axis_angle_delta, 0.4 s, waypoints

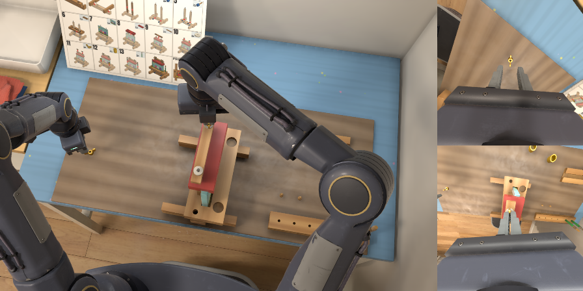R 479 6 313, 0 0 -100, 20 -98 0, 3. L 447 351 90, 0 0 -100, 86 50 0, 30. Base. Camera 110 -91 1166, 34 7 -94, 18 -98 -1

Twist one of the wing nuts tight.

right position: 0.0 0.0 -0.1; rotation: -0.01 0.00 -1.00 49.0; gripper: 0.1
left position: 0.0 0.0 0.0; rotation: 0.55 -0.32 0.77 0.2
base: 0.0 0.0 0.0
